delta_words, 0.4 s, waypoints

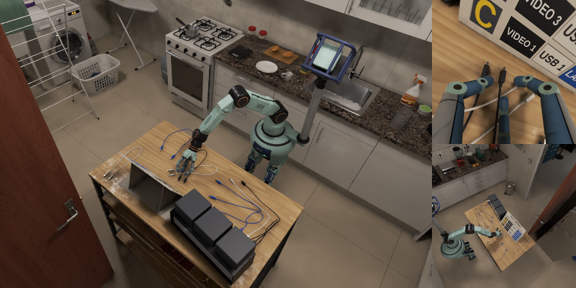R -118 1526 1213, -40 73 -55, -81 -1 59, 41, tips 0 -29 146, 24 14 146, -25 14 147. Base. Camera 1574, 4 72 69, 100 -6 0

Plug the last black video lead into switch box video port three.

R left 13 down 25 near 17 tipaway 1 cw 1 tipleft 1 close 13t500505499i494496498m507496498 B500500500
